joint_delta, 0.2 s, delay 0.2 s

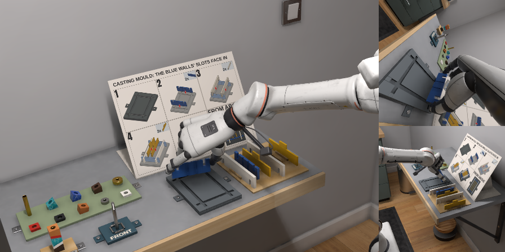R joints -16 -8 118 41 38 -122, 579 231 65, 57 1 -82, 12 99 9, 75, tips 21 2 177, 22 134 179, 9 62 93, -14 57 84, -30 56 78. Torso joints 311. Camera -462 752 803, 79 -40 -47, -48 -87 -8

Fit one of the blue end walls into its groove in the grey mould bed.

R498491547654419255485t500512501i500489502m500500501r500500500l501500500
